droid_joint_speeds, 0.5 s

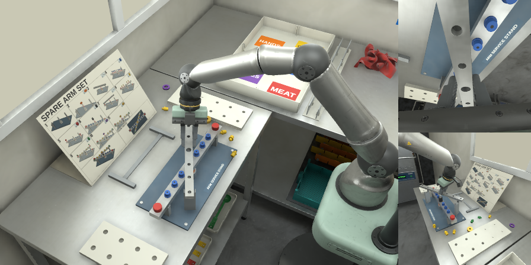R joints -7 38 1 80 26 71 57, 593 170 145, -18 40 -90, -87 -50 -5, 25. Torso joints 484. Camera 168 891 1089, 32 -60 -73, -88 -48 0

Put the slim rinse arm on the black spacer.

[0.00, 0.06, 0.01, 0.06, 0.01, -0.11, -0.05, 1.00, 0.000]
